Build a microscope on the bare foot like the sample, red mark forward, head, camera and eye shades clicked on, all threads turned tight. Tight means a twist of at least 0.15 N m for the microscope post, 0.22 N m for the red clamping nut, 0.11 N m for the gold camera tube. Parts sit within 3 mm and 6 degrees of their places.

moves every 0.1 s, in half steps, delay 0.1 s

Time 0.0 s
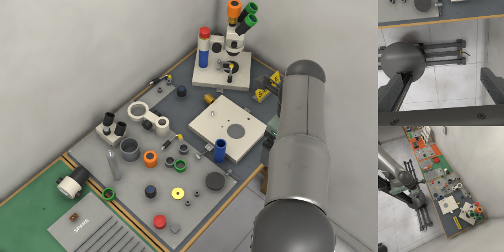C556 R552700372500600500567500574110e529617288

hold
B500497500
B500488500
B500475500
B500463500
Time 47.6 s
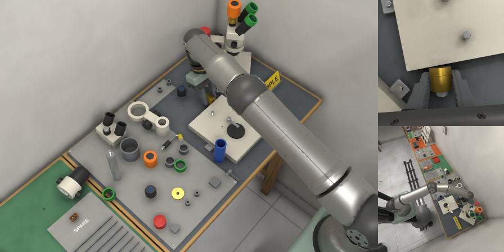C556 R517773462522594475425500433029e533685398

R514454498506496510500
R527462496510496516500
R539474490515494523500
R548484489520490531500
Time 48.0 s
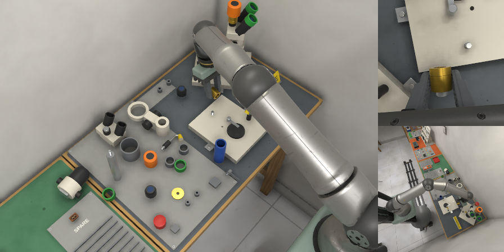C556 R521764462513597482427497431029e535673394

R555488485522488536500
R559490485524488537500
R562492484524488537500
R564494483523488539500
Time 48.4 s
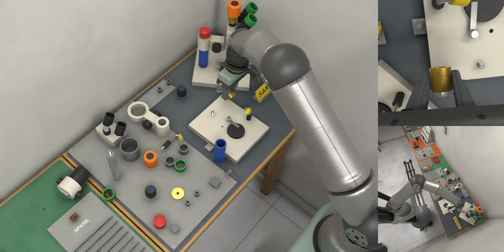C556 R533762459487599500436492424029e547651388

R564496483523488539500
R562494484522490536500
R556496483519490532500
R555496485520488531500
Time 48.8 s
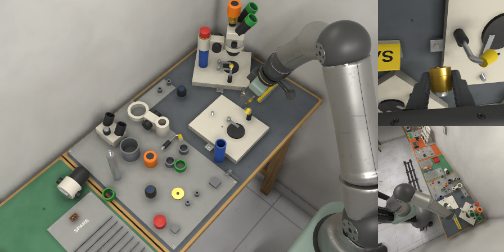C556 R546761455461591514444489418029e572637390

R555498485521488533500
R558498482522488536500
R563502482524488537500
R567504483527488540500
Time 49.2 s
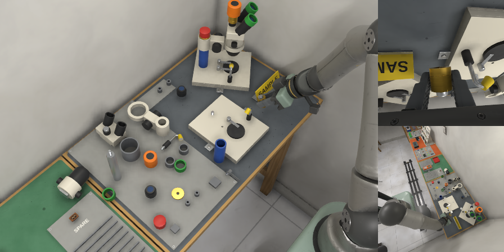C556 R559760451438575524454490412029e597636394

R570512482529486544500
R568522481527486543500
R561530482527486540500
R546534485520490531500
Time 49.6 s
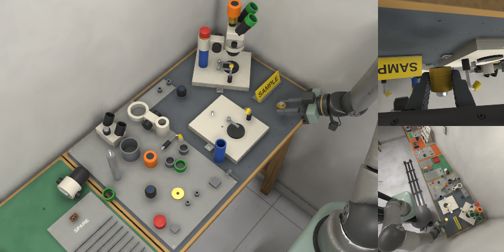C556 R574764447416546529465496406029e619648402

R525536490512494517500
R509528496504498506500
R502514501501500503500
hold
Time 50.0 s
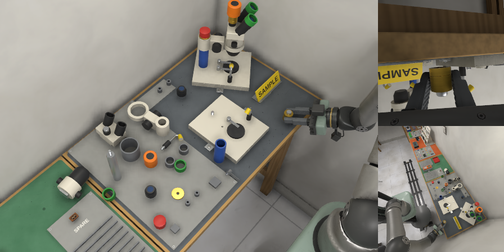C556 R579770445410533529469500405029e630662407

R498500499
hold
R500502500
R500508500499500497500
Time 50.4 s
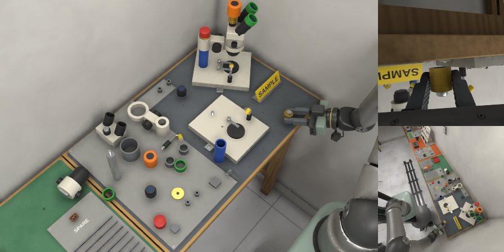C556 R578770445410533529469500405029e630663408

R498512499
R498510499
R500510500
R500510500
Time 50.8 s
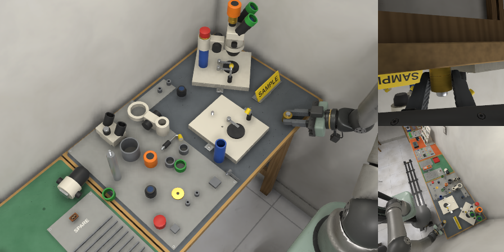C556 R578773445411534529469500405029e630664408

R500508500
R500500500
hold
hold
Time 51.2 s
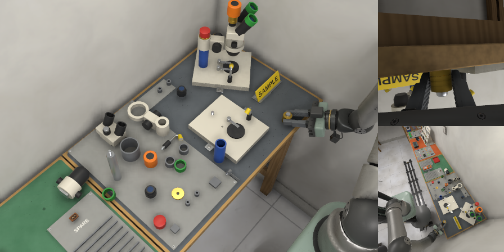C556 R578773445410534529469500405029e631665409

hold
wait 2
R500500500500498500515
hold
R500500500498500499500
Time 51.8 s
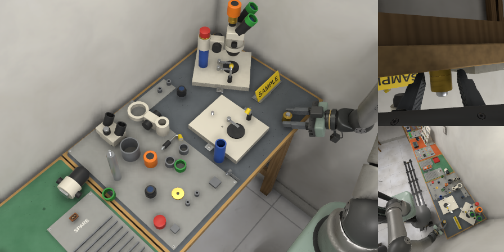C556 R578773445410534529470500405044e630665409

hold
R503498499
R520492492
R531480484504496497500
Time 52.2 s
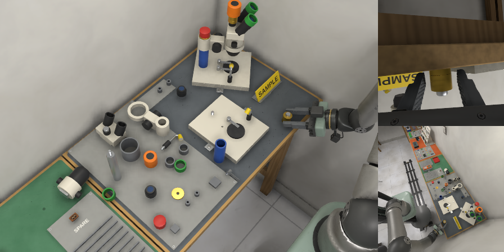C556 R579773445410534528470500405044e630664409

R492464471513480493500
R441452461521466486500
R408448456525458481500
R397446456526456480500
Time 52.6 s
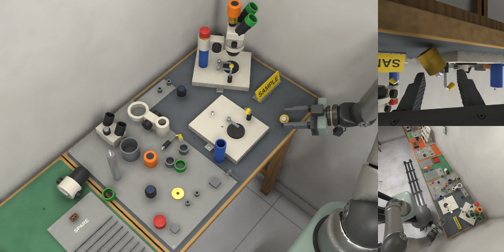C556 R573764438409539517487512402044e626656405

R394446457526454480500
R397446456526454480500
R396448458526454480500
R396450458526454480500
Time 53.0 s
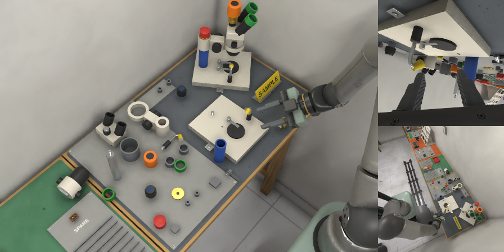C556 R550752428415552495524531408044e608640397

R397448459528454480500
R399448460528456480500
R396452461526456480500
R395458460526454480500
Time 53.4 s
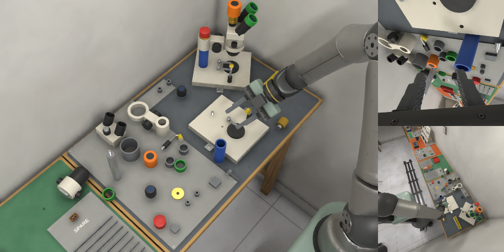C556 R528741419429567480558541430044e592629384

R394464462526454480500
R392468461528454480500
R392476461528454480500
R390482460526456480500
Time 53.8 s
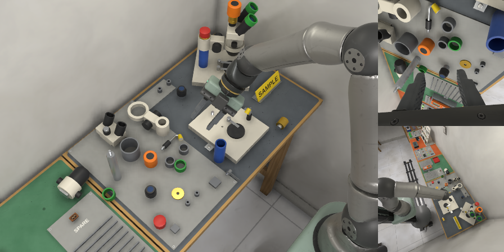C556 R504734411449582474584541464044e578625375

R388486464526456480500
R388488464528454480500
R388488464528454480500
R388488464528456480500
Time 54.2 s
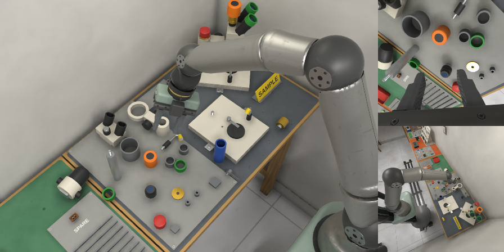C556 R479730403472593478595530504044e561629371

R388488465528456480500
R391488467528456480500
R398490471525460481500
R410492474522464484500
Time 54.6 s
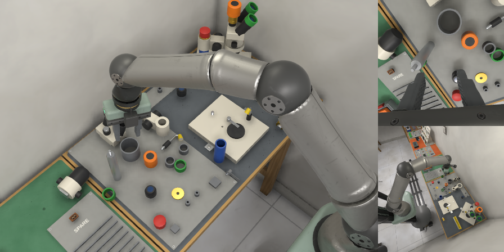C556 R455728395492599491591510540044e540639366

R441506484514476489500
R471520492506488496500
R489516499
R496506500502500501500
